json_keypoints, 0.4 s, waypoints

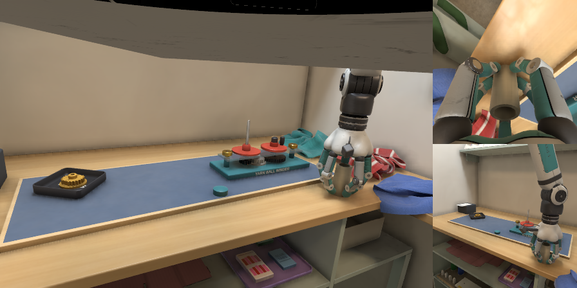R 569 -183 18, 0 0 -100, 100 9 0, 36, tips 0 -25 147, 25 -8 147, 15 21 147, -15 21 147, -24 -8 147. Camera -28 181 289, 96 -8 -27, -7 -100 5
{"arm": {"points": [569.1, -183.8, 138.3, 541.4, -185.9, 18.3, 596.7, -181.1, 18.3], "thumb": [0.0, -25.1, 146.8], "index": [24.9, -7.8, 146.7], "middle": [15.3, 21.0, 146.6], "ring": [-15.2, 21.4, 146.9], "little": [-24.3, -8.1, 147.0]}}

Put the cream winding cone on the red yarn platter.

{"arm": {"points": [569.1, -183.7, 158.5, 549.3, -185.1, 38.5, 589.0, -181.7, 38.6], "thumb": [0.0, -13.6, 141.5], "index": [8.4, -3.0, 138.5], "middle": [5.5, 8.3, 138.7], "ring": [-5.5, 7.8, 138.5], "little": [-8.7, -2.1, 139.0]}}
